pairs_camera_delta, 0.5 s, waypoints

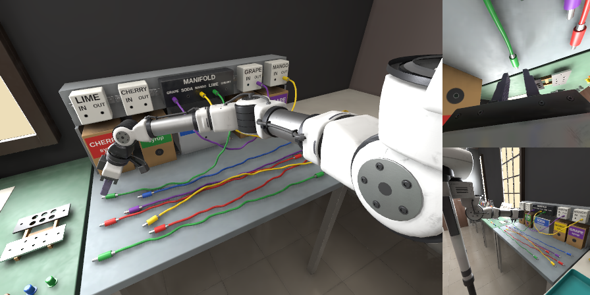R -380 132 671, -50 78 38, 19 52 -83, 29. Base. Camera 499, -5 -84 -54

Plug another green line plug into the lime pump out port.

position x=+10 y=+28 z=+19 rotation rx=-1.7 ry=-2.8 rz=+5.6 grip=-29 | base forward=+0 left=+0 turn_left=+0.0
